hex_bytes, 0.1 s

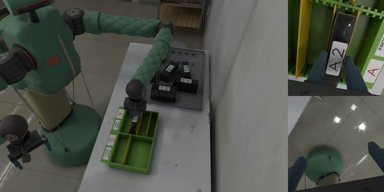R -428 870 444, 0 100 1, -75 0 -66, 110. L -37 1007 746, -1 100 0, -98 -1 19, 31. Camera 1104, 1 75 66, 100 -1 0

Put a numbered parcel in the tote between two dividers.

8008008008008008000007F77FC82F800800800CEE
